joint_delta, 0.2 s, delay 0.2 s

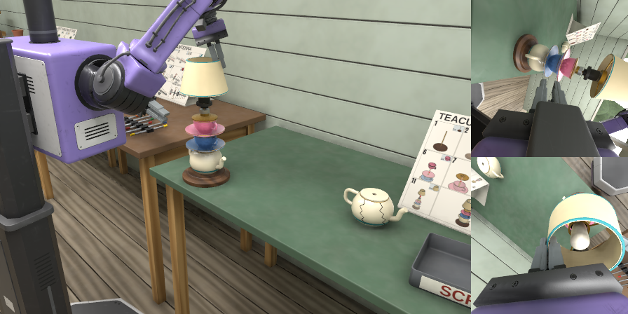R joints 151 31 49 105 -29 -101 43, 483 -180 374, 20 -23 -95, -63 72 -30, 7. L joints 69 62 92 119 123 33 -164, 434 30 185, 8 -91 -40, 4 -39 92, 14. Torso joints 696. Base. Camera -458 -942 594, 74 55 -40, 60 -80 0

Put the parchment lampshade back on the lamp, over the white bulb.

R494503496513484518501493 B500500500
